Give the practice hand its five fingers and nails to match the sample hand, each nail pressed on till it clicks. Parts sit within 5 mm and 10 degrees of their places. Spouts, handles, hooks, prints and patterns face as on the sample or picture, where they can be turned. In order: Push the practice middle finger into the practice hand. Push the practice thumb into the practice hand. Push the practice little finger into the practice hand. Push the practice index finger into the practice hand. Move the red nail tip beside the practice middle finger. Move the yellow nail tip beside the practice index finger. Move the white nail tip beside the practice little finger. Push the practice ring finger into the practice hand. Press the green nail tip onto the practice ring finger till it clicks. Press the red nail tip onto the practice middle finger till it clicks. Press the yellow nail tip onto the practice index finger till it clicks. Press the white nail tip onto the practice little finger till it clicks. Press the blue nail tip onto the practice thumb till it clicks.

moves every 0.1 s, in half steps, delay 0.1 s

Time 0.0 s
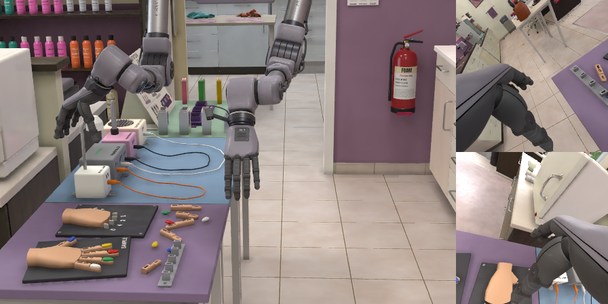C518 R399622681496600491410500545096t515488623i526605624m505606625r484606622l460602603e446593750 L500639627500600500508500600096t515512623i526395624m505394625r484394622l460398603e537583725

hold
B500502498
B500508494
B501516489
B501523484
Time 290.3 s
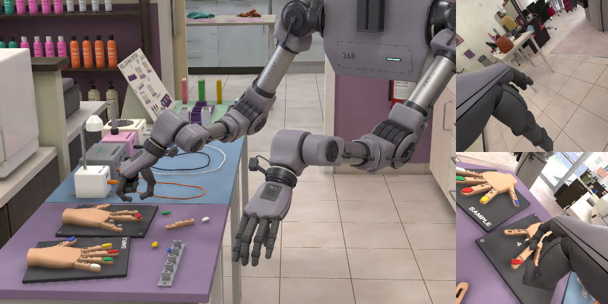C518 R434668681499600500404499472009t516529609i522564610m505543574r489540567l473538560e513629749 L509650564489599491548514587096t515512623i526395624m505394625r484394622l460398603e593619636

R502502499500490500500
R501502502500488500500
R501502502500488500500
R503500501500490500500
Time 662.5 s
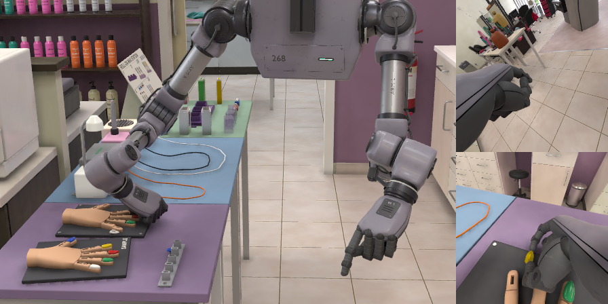C518 R441681686494586551599512492010t515528608i522562609m505544568r488541561l473538555e447623734 L563653551488599499565509576000t527417588i526390621m505459564r489463559l473463555e595631645

R500470500499502503500
R500468500499504504500
R502468499498510507500
R504472499497516511500
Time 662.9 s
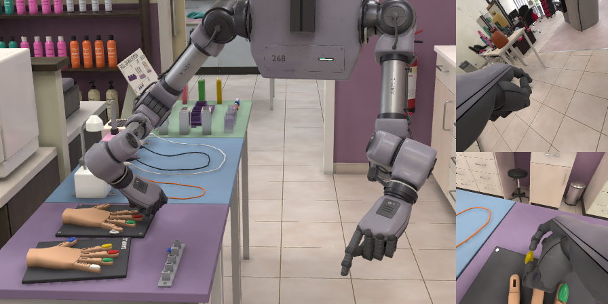C518 R441674686493586550598515488010t515528608i522562609m505544568r488541561l473538555e441617738 L563653551488599499565509576000t527417588i526390621m505459564r489463559l473463555e595631645

R506480500496524520500
R508490499496532528500
R508496499496538533500
R508500498494544535500
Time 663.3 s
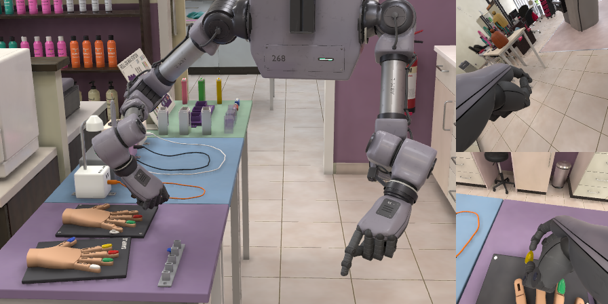C518 R442671686487585551588534466010t515528608i522562609m505544568r488541561l473538555e435608745 L563653551488599499565509576000t527417588i526390621m505459564r489463559l473463555e595631645

R505500494489548539500
R504500492485552538500
R503498491479554538500
R501498489474556538500t501503499i500497499l500500499
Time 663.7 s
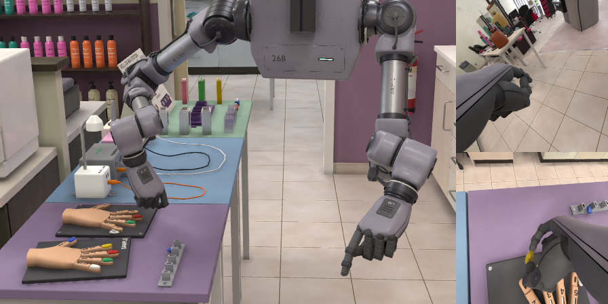C518 R443671684481586548555550433010t515528608i522562609m505544568r488541561l473538555e433599754 L563653551488599499565509576000t527417588i526390621m505459564r489463559l473463555e595631645

R501500485467556536500t501504499i500496499m500500499r500500499
R501500483460554534500r500500498l500501499
R503500482455550529500t501505498i500495498m500501498r500501498l500501499
R505500482452546526500m500501498r500501498l500501498
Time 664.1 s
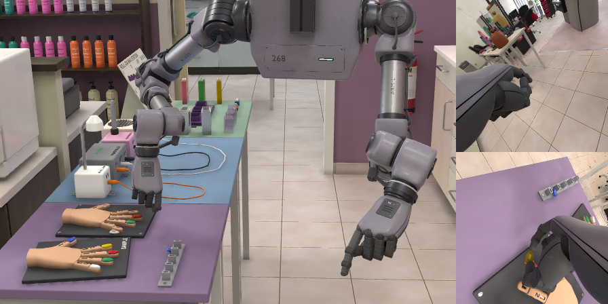C518 R443671680477592531511534407010t515528609i522562610m505544567r488541559l473539554e448604767 L563653551488599499565509576000t527417588i526390621m505459564r489463559l473463555e595631645

R507498483453538523500
R510500484456530520500m500500499
R507502489466522517500
R505502494478512511500
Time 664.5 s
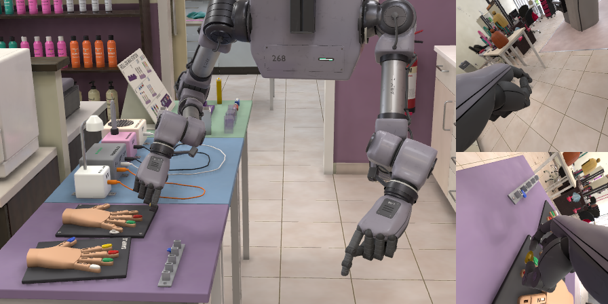C518 R445670675468594508485503401010t515528609i522562610m505544565r488542558l472540552e476614774 L563653551488599499565509576000t527417588i526390621m505459564r489463559l473463555e595631645

R501502497489506506500i500496498
Rt501503499i500497499m500500501l500500501
Rr500499501
Rm500500502r500499502l500499502
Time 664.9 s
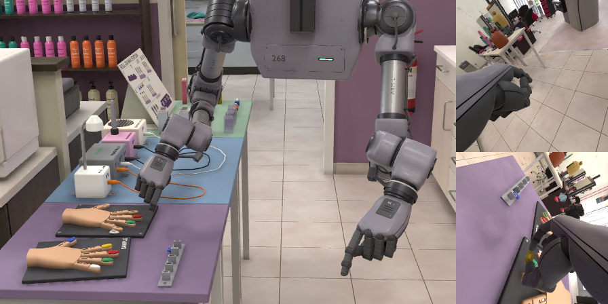C518 R445670675465594504482498402010t516528609i522562610m505544566r488542558l472540553e481614775 L563653551488599499565509576000t527417588i526390621m505459564r489463559l473463555e595631645

Rt500503499 B499501499
B497509491
B495524477
B492539463
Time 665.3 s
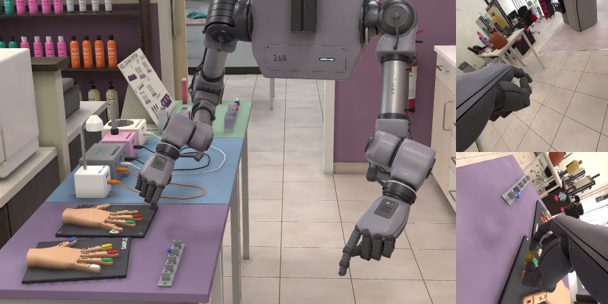C518 R447670678465594505479498402010t515528608i522562610m505544567r488541560l473539554e487614777 L561653551487599499567509574000t527417588i526390621m505459564r489463559l473463555e597631644

B491546456
B491545457
B492537465
B496521480
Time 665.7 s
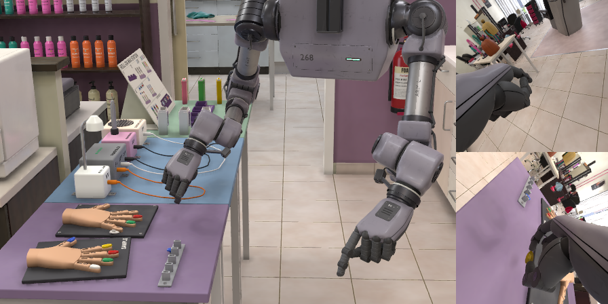C518 R465671689467594509467498405010t515528608i522562610m505544567r488541560l473539554e515614783 L562653549488599501576509565000t527417588i526390621m505459564r489463559l473463555e608631637

hold
hold
hold
hold
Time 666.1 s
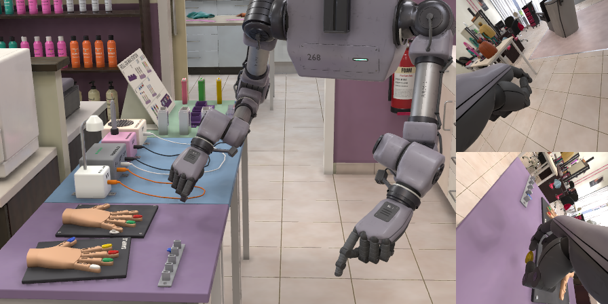C518 R465670690466594510466498406010t515528608i522562610m505544567r488541560l473539554e518614783 L561653549488599501576509564000t527417588i526390621m505459564r489463559l473463555e608631636

hold
hold
hold
hold
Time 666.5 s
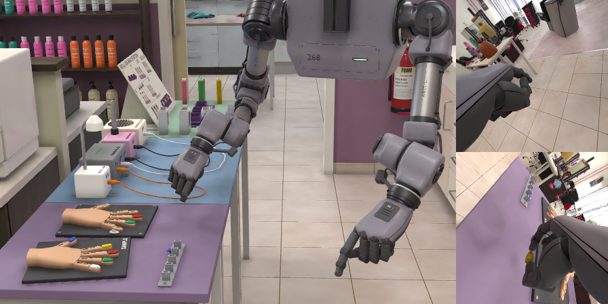C518 R465670690467594510466498406010t515528608i522562610m505544567r488541560l473539554e518614783 L561653549488599501576509564000t527417588i526390621m505459564r489463559l473463555e608631636

hold
R500506500
R498512501
hold
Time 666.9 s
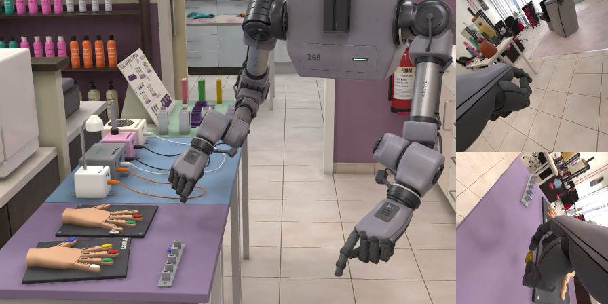C518 R465672690467594510466498406010t515528608i522562610m505544567r488541560l473539554e518615783 L561653549488599501576509564000t527417588i526390621m505459564r489463559l473463555e608631636

R500502500
hold
hold
R500502500502502506500
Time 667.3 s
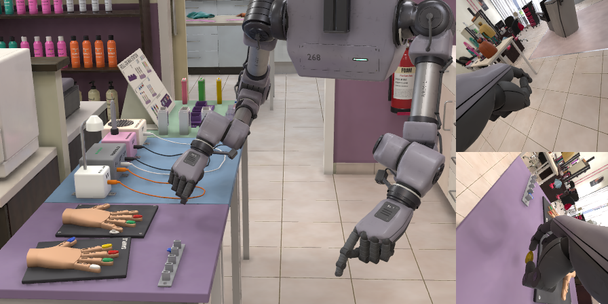C518 R466672690467594510466498406010t515528608i522562610m505544567r488541560l473539554e518615782 L561653549488599501576509564000t527417588i526390621m505459564r489463559l473463555e608631636

R500504500504502513500
R504506499505502523500
R504506499507502527500
R504508501507504529500
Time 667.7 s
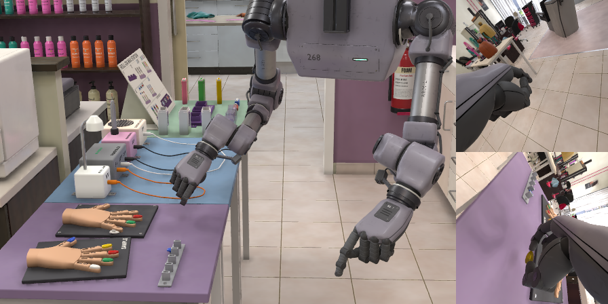C518 R465673690453587514465496406010t515528608i522562610m505544567r488541560l473539554e532620777 L561653549488599501576509564000t527417588i526390621m505459564r489463559l473463555e608631636

R503508501508504531500
R504508499508502531500
R504508499508504531500
R502508499507504529500
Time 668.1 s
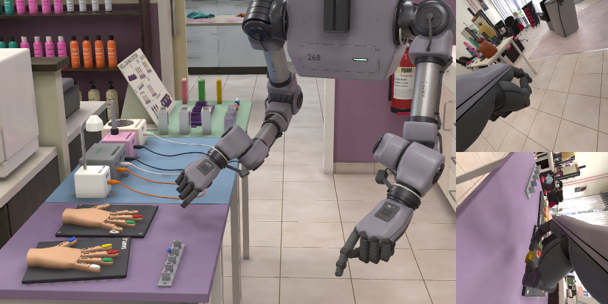C518 R465674690435573521463494407010t515528608i522562610m505544567r488541560l473539554e544622771 L561653549488599501576509564000t527417588i526390621m505459564r489463559l473463555e608631636

R502508499507504529500
R502508499508504531500
R502508499506504532500
R502510499506504532500
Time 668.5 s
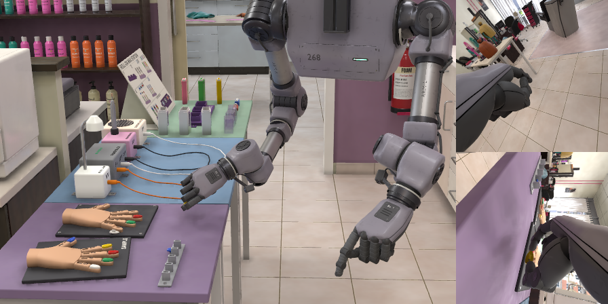C518 R466675690421555527462490408010t515528608i522562610m505544567r488541560l473539554e545623768 L561653549488599501576509564000t527417588i526390621m505459564r489463559l473463555e608631636

R502508499505504530500
R502508499505504530500
R502508499505504528500
R502508499503504522500
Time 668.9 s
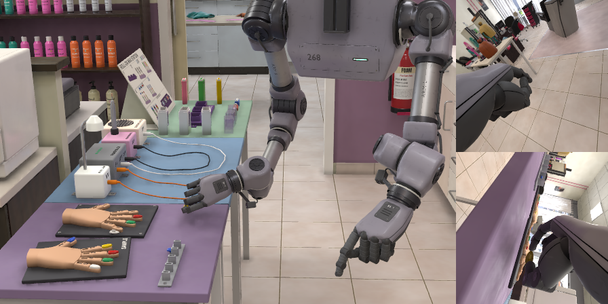C518 R466676690412535531462485409010t515528608i522562610m505544567r488541560l473539554e544626765 L561653549488599501576509564000t527417588i526390621m505459564r489463559l473463555e608631636

R502510499502502512500
R500514500502500506500
R500516500501500504500
R500516500
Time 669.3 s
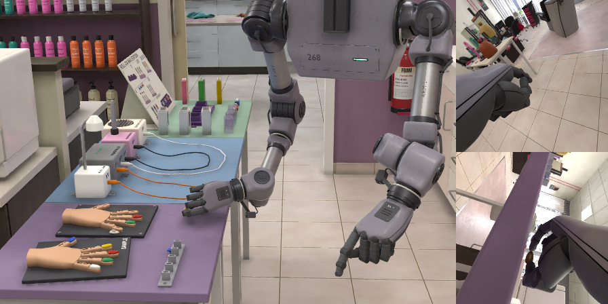C518 R466679690410528533462484409010t515528608i522562610m505544567r488541560l473539554e543628763 L561653549488599501576509564000t527417588i526390621m505459564r489463559l473463555e608631636

R500514500
R500508500
hold
hold
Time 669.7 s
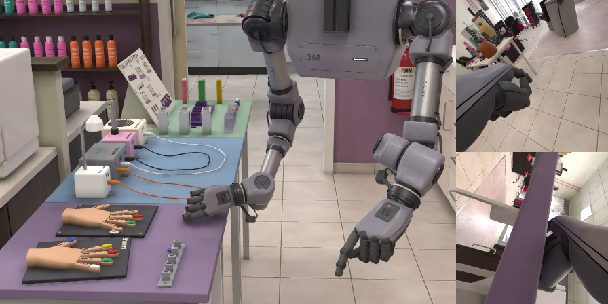C518 R466681690410528533462484409010t515528608i522562610m505544567r488541560l473539554e542628762 L561653549488599501576509564000t527417588i526390621m505459564r489463559l473463555e608631636

R502502499
R506504500
hold
hold
hold
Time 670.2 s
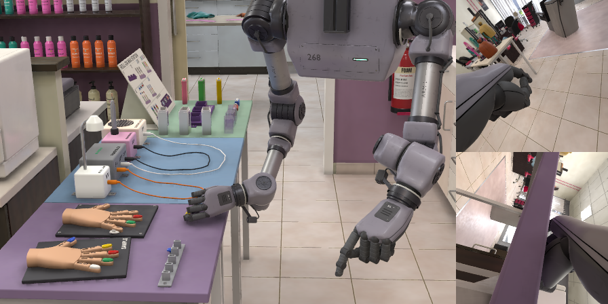C518 R467681690410528533462484409010t515528608i522562610m505544567r488541560l473539554e543628762 L561653549488599501576509564000t527417588i526390621m505459564r489463559l473463555e608631636

R502502499
R506504498
hold
hold
hold
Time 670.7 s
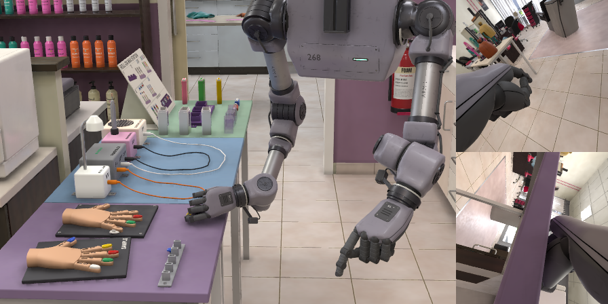C518 R467682690410528533462484409010t515528608i522562610m505544567r488541560l473539554e543628761 L561653549488599501576509564000t527417588i526390621m505459564r489463559l473463555e608631636

R503502501
R506504500
hold
hold
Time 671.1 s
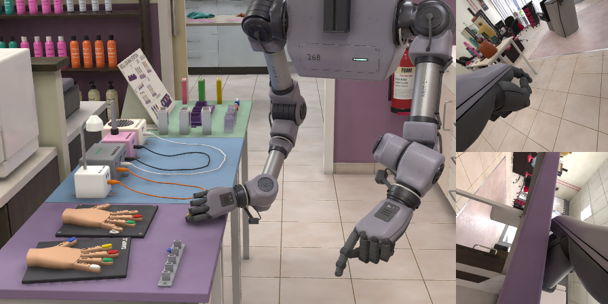C518 R468682690410528533462484409010t515528608i522562610m505544567r488541560l473539554e544628761 L561653549488599501576509564000t527417588i526390621m505459564r489463559l473463555e608631636

hold
R504502501
R506504500
hold
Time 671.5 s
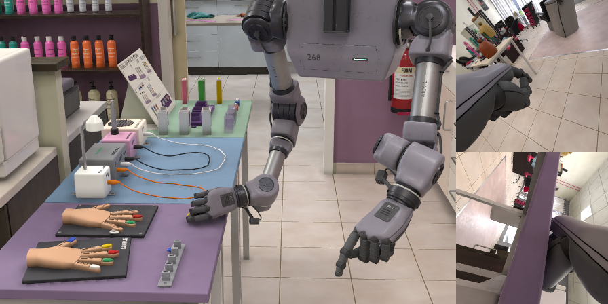C518 R469682690410528533462484409008t515530608i522561609m505544567r488541560l473539554e544628761 L561653549488599501576509564000t527417588i526390621m505459564r489463559l473463555e608631636

Rt501502500i500498499m500499501r500500501
Ri500498499
Rt501502500i500497499
R502500499t501502499i500496499m500500499r500500499
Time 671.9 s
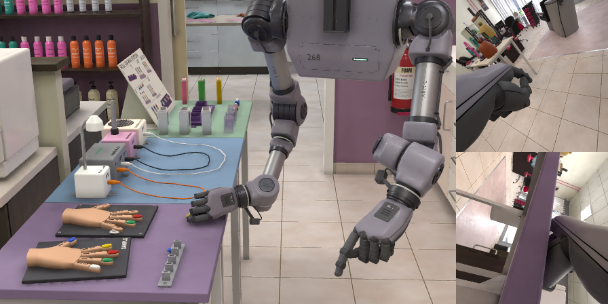C518 R469682690410528533462483409005t516531608i522560609m505543568r488541561l473539554e544628761 L561653549488599501576509564000t527417588i526390621m505459564r489463559l473463555e608631636

Rt500502499l500500499
Rt500502499i500497499m500501498r500501498
Rt500502500
Rt500502500i500498500
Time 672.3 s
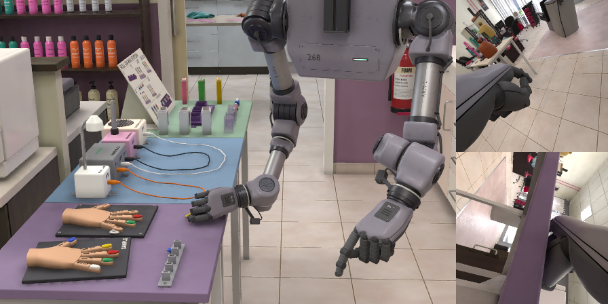C518 R469682690410528533462484409001t516534607i522556608m505544566r488542559l473539553e545628761 L561653549488599501576509564000t527417588i526390621m505459564r489463559l473463555e608631636

Rt500499501i500501501m500500501r500499501l500500501
Rt500494501i501508501m500499505r500498504l500499503
Rt499489502i501513501m500499508r500498507l500499505
Rt499490502i501513501m500500506l500499505
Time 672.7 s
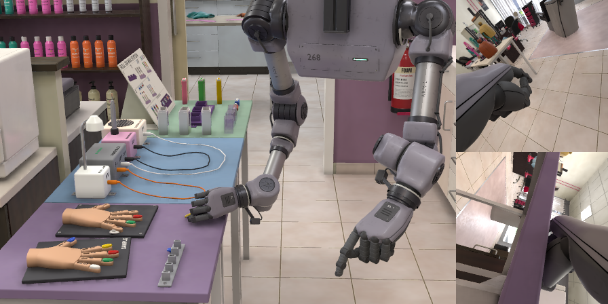C518 R469682690410528533462484409009t515529608i522563609m505543571r489540563l473538556e545628761 L561653549488599501576509564000t527417588i526390621m505459564r489463559l473463555e608631636

Rt500492502i501510501
Rt501495499m500500501
Ri500501500
Ri500498500
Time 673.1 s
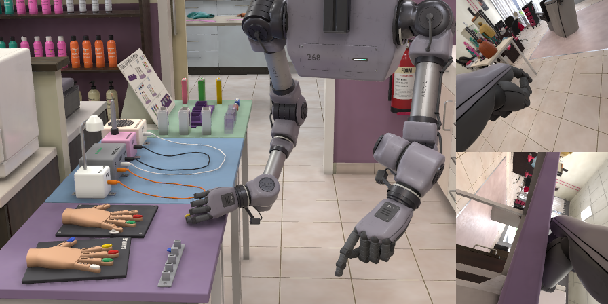C518 R469682690410528533462484409021t515521608i523571610m505544574r489540566l473537560e545628761 L561653549488599501576509564000t527417588i526390621m505459564r489463559l473463555e608631636

Rt501501500
Rt501505500i500497499m500500498r500500498l500500498
Rt501506499i500497498m500500497r500500497
Ri500497499m500500497l500500497
Rm500500497r500500497
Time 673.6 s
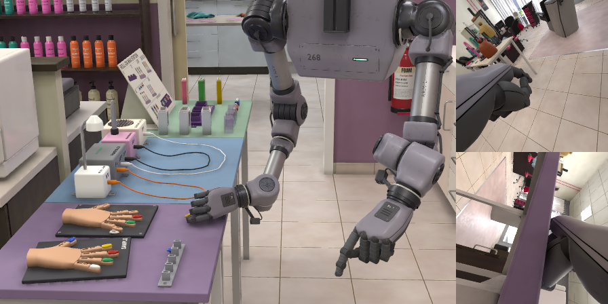C518 R469682690410529533462484409014t515526607i523568608m505544571r489540563l473537557e545628761 L561653549488599501576509564000t527417588i526390621m505459564r489463559l473463555e608631636

Rt501500500m500500497r500500497l500500498
R502500499t500499501m500500497l500501498
R508500499t500498501i500501501r500501499
R515496500r500501500
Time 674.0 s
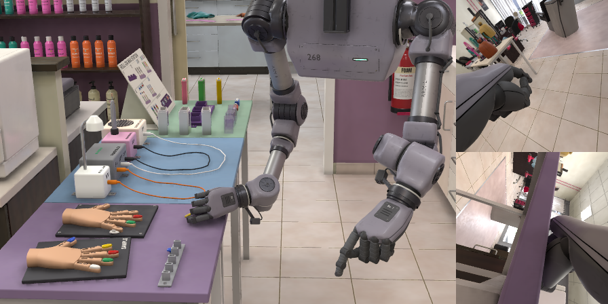C518 R470682690410528533462484409014t515526608i523567609m505544568r489540560l473538555e545628761 L561653549488599501576509564000t527417588i526390621m505459564r489463559l473463555e608631636

R515482500498500494500t500498500m500500502r500501501l500500501
R508472499499500490500t500499500i500501500m500500506r500499506l500499505
R503472501498500488500t500498500i500502500m500500506
R500480500498500488500
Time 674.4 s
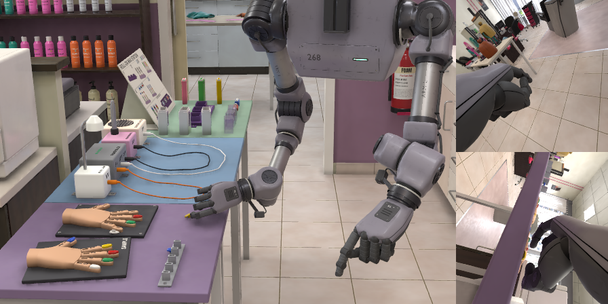C518 R472678690412535532461485409016t515524608i523569609m505543573r489540565l473537559e549625763 L561653549488599501576509564000t527417588i526390621m505459564r489463559l473463555e608631636

hold
R500498500499500498500
hold
hold
R496496501499498492500
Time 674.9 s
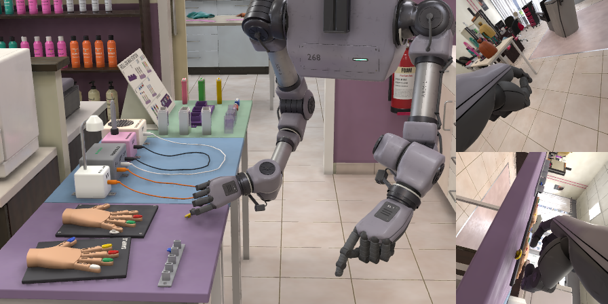C518 R472677690413538532460486409018t515523608i523570609m505544574r489540566l473537560e550625763 L561653549488599501576509564000t527417588i526390621m505459564r489463559l473463555e608631636

R492492501496496482500
R490492501495494478500
R492494502495496478500
R492496502495496478500
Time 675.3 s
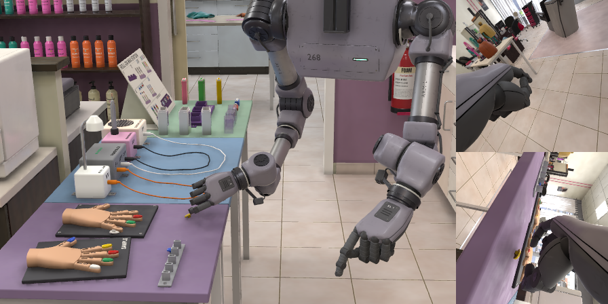C518 R470676690418549528462489408018t515523608i523570609m505544574r489540566l473537560e550623767 L561653549488599501576509564000t527417588i526390621m505459564r489463559l473463555e608631636

R492496502495496477500
R492496502495496477500
R492496502495496478500
R492496501495498478500
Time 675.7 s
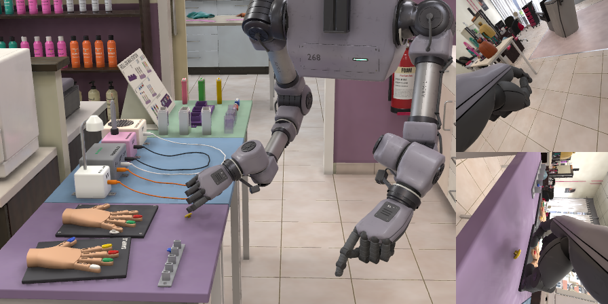C518 R469676690427564524463492408018t515523608i523570609m505544574r489540566l473537560e548621769 L561653549488599501576509564000t527417588i526390621m505459564r489463559l473463555e608631636

R492496501495498478500
R492496501493498479500
R492498502493498479500
R492498502495498478500
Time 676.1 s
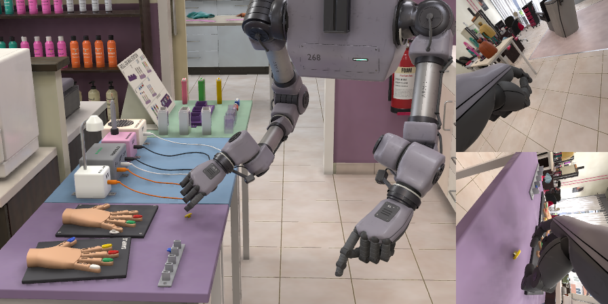C518 R468676690438576519464494407018t515523608i523570609m505544574r489540566l473537560e545621771 L561653549488599501576509564000t527417588i526390621m505459564r489463559l473463555e608631636

R492498502495496477500
R492498502495496477500
R492498502495498478500
R492496502493500479500
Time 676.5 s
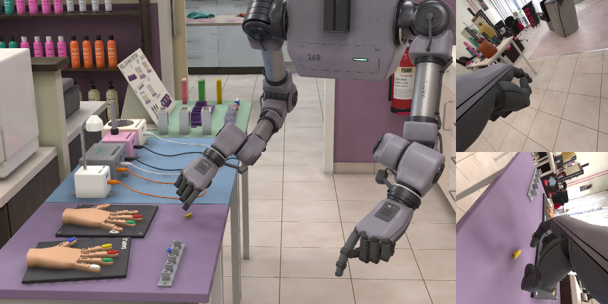C518 R466676691452586514465496406018t515523608i523570609m505544574r489540566l473537560e534620777 L561653549488599501576509564000t527417588i526390621m505459564r489463559l473463555e608631636

R494496502493498477500
R492498502495498477500
R490498501495498478500
R492498502493500479500
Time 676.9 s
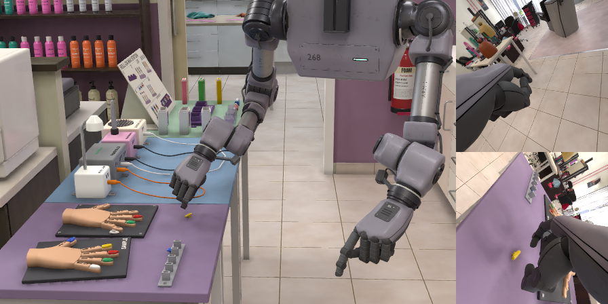C518 R465675691467594510466497406018t515523608i523570609m505544574r489540566l473537560e518614783 L561653549488599501576509564000t527417588i526390621m505459564r489463559l473463555e608631636

R492496502493500477500
R492498502493498477500
R490498501493498477500
R492498502493500479500
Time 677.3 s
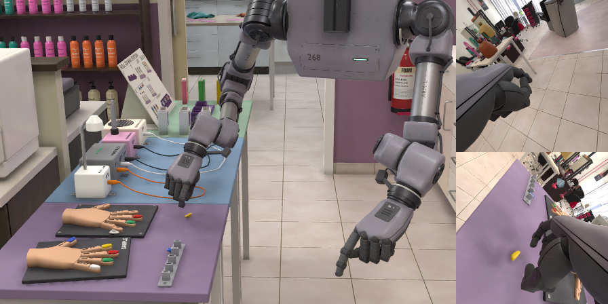C518 R464675691483598504466498406018t515523608i523570609m505544574r489540566l473537560e496602788 L561653549488599501576509564000t527417588i526390621m505459564r489463559l473463555e608631636

R492498502493500479500
R492498502494500481500
R494498500495500485500
hold
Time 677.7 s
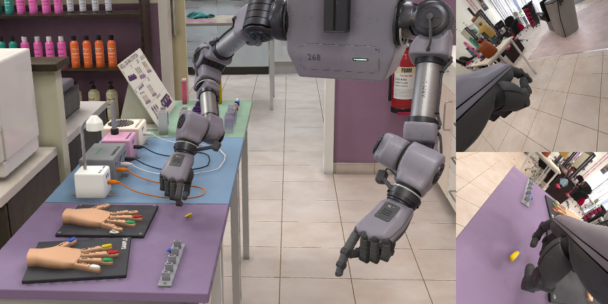C518 R463675692497600500466499406018t515523608i523570609m505544574r489540566l473537560e479589787 L561653549488599501576509564000t527417588i526390621m505459564r489463559l473463555e608631636

hold
hold
hold
R497500497500512500500t501501500i500499500
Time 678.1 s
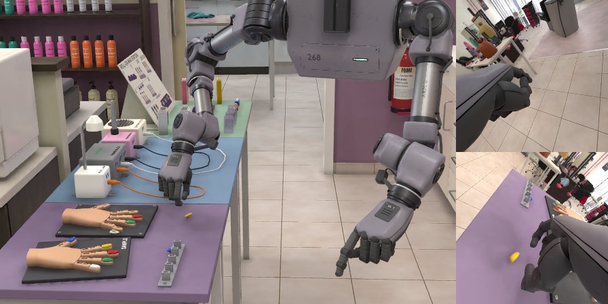C518 R463675691499600499466499406018t515523608i523570609m505544574r489540566l473537560e478589787 L561653549488599501576509564000t527417588i526390621m505459564r489463559l473463555e608631636

R495500491500528500500t500505500i499495500
R495500483500546500500
R493500477500560500500i500496500
R492498473500572500500
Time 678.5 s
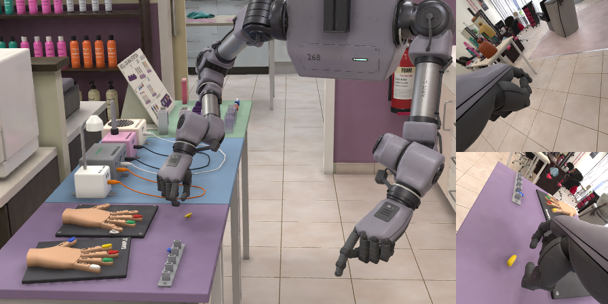C518 R462675689499600499443499418012t515527608i523565609m505544574r489540566l473537560e497607785 L561653549488599501576509564000t527417588i526390621m505459564r489463559l473463555e608631636

R491498471500576500500
R490498470500578500500t501498500i500498499r500500499l500500499
R491500471501578502500t500498500i500499500r500501500l500501500
R489500472503580501500t500499500i500500501l500501500
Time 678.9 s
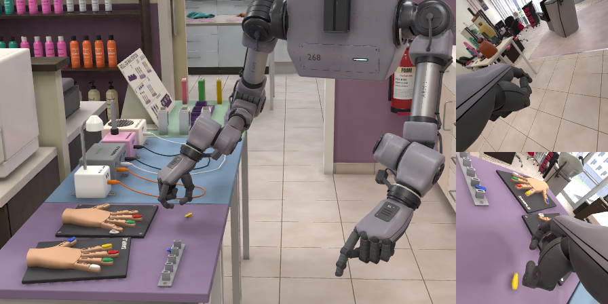C518 R460674683500600498408499461011t516527608i522563609m505544574r489540566l473537559e521630764 L561653549488599501576509564000t527417588i526390621m505459564r489463559l473463555e608631636

R490500470502578499500t500502500i500498500m500500499r500500499
R488498470501578502500t500501500i500501500m500500501r500499500l500499500
R488498470503580501500t500501500i500501500
R491498471503574501500m500500501r500500501
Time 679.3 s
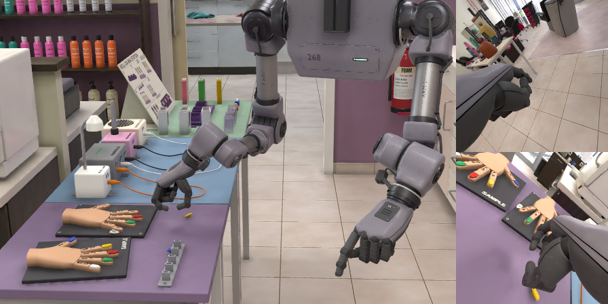C518 R458674677499600499402500519010t516528608i522563609m505543574r489540566l473538559e528639737 L561653549488599501576509564000t527417588i526390621m505459564r489463559l473463555e608631636

R492498473503566501500
R492500482502550499500
R494500487500534500500
R496500495500516500500
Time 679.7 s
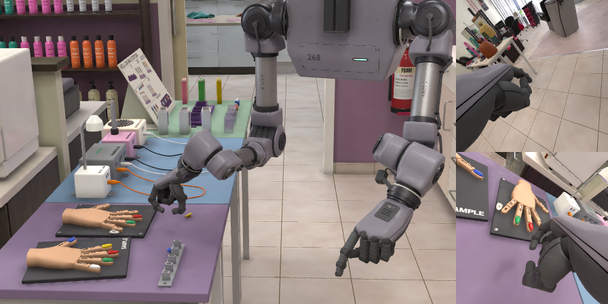C518 R456674672499600500419499559010t516528608i522564610m505543575r489540566l473537559e523641722 L561653549488599501576509564000t527417588i526390621m505459564r489463559l473463555e608631636

hold
hold
hold
B500501499
